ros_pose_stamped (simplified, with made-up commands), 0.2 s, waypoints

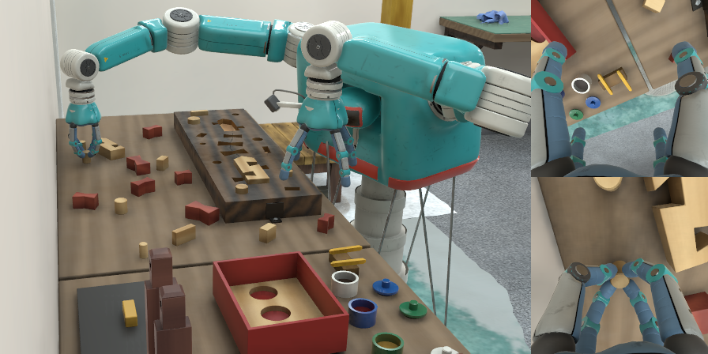R 608 -407 30, -1 0 -100, -48 88 0, 13, tips 0 -13 122, 13 0 123, 0 14 122, -13 0 123. L 418 282 182, 0 0 -100, 0 -100 0, 126, tips 0 73 123, 73 0 123, 0 -73 123, -73 0 123. Base. Camera 1116 1192 599, -51 -78 -36, -85 53 3
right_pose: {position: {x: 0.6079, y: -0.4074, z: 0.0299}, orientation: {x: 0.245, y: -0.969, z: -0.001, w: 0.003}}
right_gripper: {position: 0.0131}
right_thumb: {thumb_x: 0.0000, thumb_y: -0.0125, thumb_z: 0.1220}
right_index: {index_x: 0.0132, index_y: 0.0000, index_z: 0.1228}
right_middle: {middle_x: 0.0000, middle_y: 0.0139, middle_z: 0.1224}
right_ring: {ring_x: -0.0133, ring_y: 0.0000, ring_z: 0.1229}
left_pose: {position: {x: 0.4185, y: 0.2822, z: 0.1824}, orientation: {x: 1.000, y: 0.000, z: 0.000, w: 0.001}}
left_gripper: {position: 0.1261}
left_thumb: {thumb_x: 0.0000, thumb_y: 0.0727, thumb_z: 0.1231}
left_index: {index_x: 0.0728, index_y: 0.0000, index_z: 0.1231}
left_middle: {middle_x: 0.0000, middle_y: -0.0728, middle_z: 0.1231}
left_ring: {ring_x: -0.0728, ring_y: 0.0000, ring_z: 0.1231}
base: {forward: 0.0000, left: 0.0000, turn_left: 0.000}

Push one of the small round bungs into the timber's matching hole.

right_pose: {position: {x: 0.6070, y: -0.4063, z: 0.0514}, orientation: {x: 0.246, y: -0.969, z: -0.001, w: 0.003}}
right_gripper: {position: 0.0006}
right_thumb: {thumb_x: 0.0000, thumb_y: 0.0170, thumb_z: 0.0972}
right_index: {index_x: -0.0278, index_y: 0.0000, index_z: 0.0818}
right_middle: {middle_x: 0.0000, middle_y: -0.0261, middle_z: 0.0835}
right_ring: {ring_x: 0.0277, ring_y: 0.0000, ring_z: 0.0819}
left_pose: {position: {x: 0.4183, y: 0.2822, z: 0.1825}, orientation: {x: 1.000, y: 0.000, z: 0.000, w: 0.001}}
base: {forward: 0.0002, left: 0.0000, turn_left: 0.000}
